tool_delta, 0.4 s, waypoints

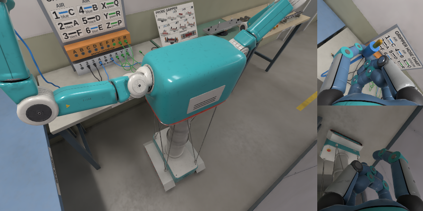R 619 659 979, 14 96 -25, 28 -28 -92, 0, tips 0 18 95, 15 0 123, 0 -16 67, -15 0 123. L -470 172 510, -60 43 68, -30 -90 31, 0, tips 0 -18 95, 16 0 124, 0 16 67, 2 0 115. Base. Camera 1597, 1 78 62, 100 -1 0

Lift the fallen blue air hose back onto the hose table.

R500500500t500505489i500500500m500500509r500500500 L500500500500500500500t500494490i488500494m500501509r505500497 B500500500
